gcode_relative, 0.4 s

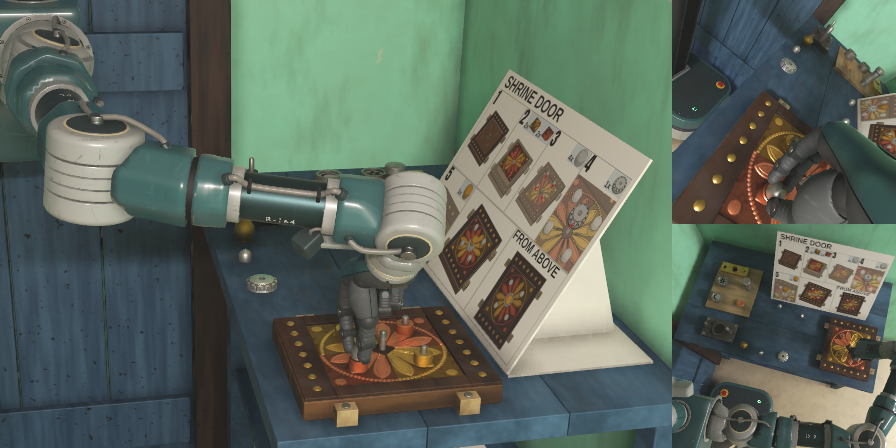R 383 -512 55, -1 0 -100, 1 100 0, 10, tips 14 32 125, 24 56 126, 5 57 125, -10 43 56, -22 42 51. Base. Camera 45 -1595 653, 25 89 -37, 97 -26 3

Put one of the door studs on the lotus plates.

G91 G1 X0.0 Y0.5 Z-0.9 A0.0 B0.0 C0.0 S11.6
M100 (thumb) -3.1 -18.4 5.1
M100 (index) 2.5 12.5 3.9
M100 (middle) -0.4 7.3 2.8
